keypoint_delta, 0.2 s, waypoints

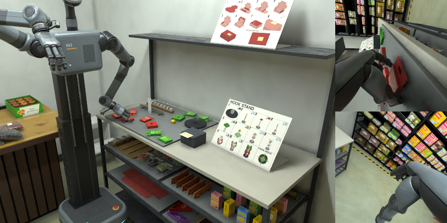R -464 216 1147, 0 100 0, 67 0 -74, 96, tips 17 -13 122, 29 106 123, 6 107 125, -18 107 121. L -304 777 1933, 62 70 36, -58 10 81, 50, tips 15 -3 124, 28 -94 125, 6 -44 72, -13 -41 64. Base. Camera 806, 0 35 94, 100 1 0

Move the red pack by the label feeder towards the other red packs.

R500500501 L500495501498502504503501497t503503500i500503500m500501503r500500502 B500500500
